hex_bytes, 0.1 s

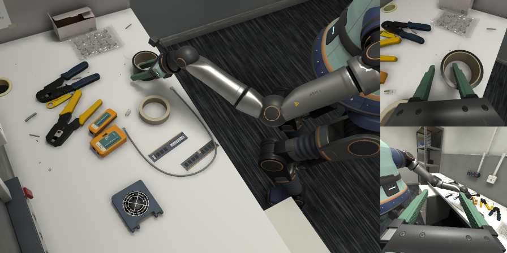R 272 701 1069, -5 7 -100, -100 -4 5, 80. L -64 986 828, -62 71 32, 43 -2 90, 45. Camera 1016, 9 84 53, 99 -11 0

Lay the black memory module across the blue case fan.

8008008008008008000008158007CF8008008006A1
